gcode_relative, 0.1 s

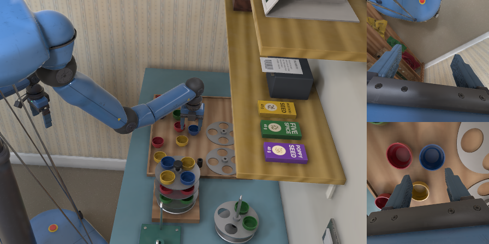R 618 -256 914, 7 7 -100, 66 -75 -1, 62. L 181 207 906, 1 0 -100, 0 100 0, 94. Base. Camera -373 -1149 2085, 55 52 -65, 71 -70 5

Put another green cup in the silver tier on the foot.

T1 G91 G1 X8.3 Y21.6 Z-0.7 A0.8 B-0.7 C0.1 S62.0
